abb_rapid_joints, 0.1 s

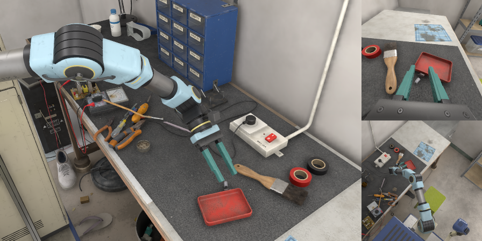R joints 38 74 31 72 76 -70 131, 763 -553 816, 0 -82 -58, -100 0 0, 35. Torso joints 686. Camera 310 -1012 1508, 43 66 -62, 83 -56 -1
MoveAbsJ [37.7,73.8,31.2,72.4,76.2,-70.0,130.9], vmax, fine, tool0;
g_MoveTo 35.1;
Set_torso [686.5];

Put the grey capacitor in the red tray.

MoveAbsJ [33.2,78.4,32.6,60.9,83.2,-77.8,129.1], vmax, fine, tool0;
